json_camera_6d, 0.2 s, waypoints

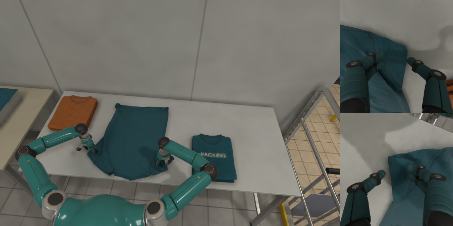R -38 330 1434, -3 67 74, -96 19 -21, 47, tips 0 -33 145, 12 31 146, -12 32 147. L -529 252 1475, -3 67 75, -87 -38 31, 48, tips 0 33 145, 12 -32 146, -12 -32 147. Base. Camera 1332, 4 -67 -74
{"right": {"position": [-0.038, 0.330, 1.434], "rotation": [0.275, 0.715, -0.642, -0.961, 0.186, -0.205], "gripper": 0.047, "thumb": [0.000, -0.033, 0.145], "index": [0.012, 0.031, 0.146], "middle": [-0.012, 0.032, 0.147]}, "left": {"position": [-0.529, 0.252, 1.475], "rotation": [-0.489, 0.641, -0.591, -0.872, -0.382, 0.307], "gripper": 0.048, "thumb": [0.000, 0.033, 0.145], "index": [0.012, -0.032, 0.146], "middle": [-0.012, -0.032, 0.147]}, "base": [0.000, 0.000, 0.000]}

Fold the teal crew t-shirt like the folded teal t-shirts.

{"right": {"position": [-0.038, 0.331, 1.434], "rotation": [0.275, 0.715, -0.643, -0.961, 0.183, -0.208], "gripper": 0.047, "thumb": [0.000, -0.033, 0.146], "index": [0.012, 0.032, 0.146], "middle": [-0.012, 0.032, 0.146]}, "left": {"position": [-0.529, 0.252, 1.475], "rotation": [-0.490, 0.642, -0.590, -0.871, -0.382, 0.307], "gripper": 0.048, "thumb": [0.000, 0.033, 0.145], "index": [0.012, -0.032, 0.146], "middle": [-0.012, -0.032, 0.146]}, "base": [0.000, 0.000, 0.000]}
